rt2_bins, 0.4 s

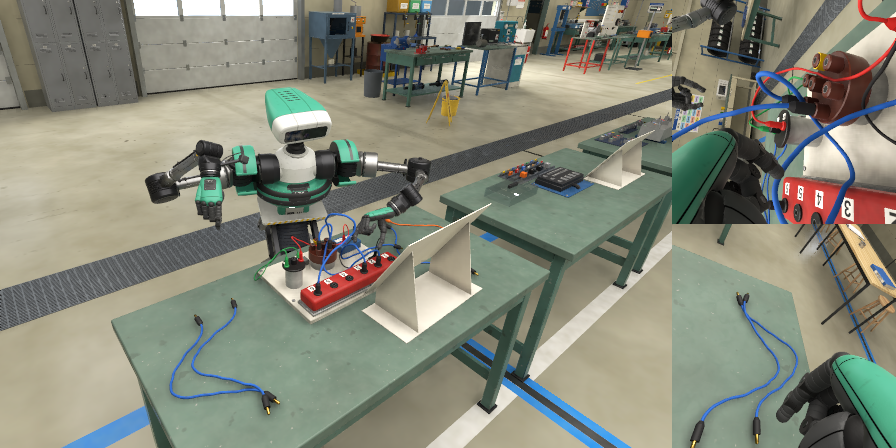R 466 -324 284, 1 1 -100, 99 -14 1, 16, tips 15 25 124, 16 68 125, 6 44 74, -10 40 66, -21 39 60. L 496 159 163, 46 -38 -80, 46 88 -15, 48, tips 15 -4 124, 15 -89 125, 6 -44 74, -10 -40 66, -21 -39 59. Base. Camera 1649 -332 917, -83 27 -48, 29 96 4

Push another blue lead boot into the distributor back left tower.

0 128 128 128 128 128 128 215 128 128 128 128 128 128 128 128 128 128 128 128 128 128 128 124 127 135 130 128 128 129 128 128 128 128 128 128 128 128 128 128 128 128 128 128 128 128 128 128
